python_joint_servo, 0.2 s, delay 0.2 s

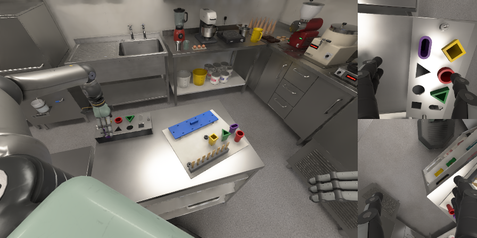R joints -18 129 29 136 -65 29 68, 378 -303 367, 0 0 -100, 0 100 0, 126, tips 0 -75 145, 23 74 147, 0 74 147, -23 74 147. L joints 95 76 -115 74 -73 7 -52, 434 622 140, -4 -1 -100, 77 64 -4, 126, tips 0 73 145, 23 -72 147, 0 -72 147, -23 -102 129. Torso joints 929. Base. Head 25 47. Camera 126 36 755, 61 29 -74, 43 -90 0
right.servo_j([-0.308, 2.251, 0.506, 2.368, -1.141, 0.506, 1.190])
right.gripper.move(0.126)
right.move_thumb(0.000, -0.075, 0.145)
right.move_index(0.023, 0.074, 0.147)
right.move_middle(0.000, 0.074, 0.147)
right.move_ring(-0.023, 0.074, 0.147)
left.servo_j([1.650, 1.334, -1.998, 1.297, -1.276, 0.118, -0.905])
left.gripper.move(0.126)
left.move_thumb(0.000, 0.073, 0.145)
left.move_index(0.023, -0.072, 0.147)
left.move_middle(0.000, -0.072, 0.147)
left.move_ring(-0.023, -0.102, 0.129)
torso.move(0.929)
base.move(0.000, 0.000, 0.000)
head.move(0.443, 0.824)

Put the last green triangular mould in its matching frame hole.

right.servo_j([-0.300, 2.255, 0.506, 2.364, -1.143, 0.517, 1.188])
left.servo_j([1.699, 1.262, -1.994, 1.530, -1.298, 0.066, -0.352])
left.gripper.move(0.097)
left.move_thumb(0.000, 0.059, 0.145)
left.move_index(0.023, -0.054, 0.147)
left.move_middle(0.000, -0.054, 0.147)
torso.move(0.926)
head.move(0.441, 0.824)
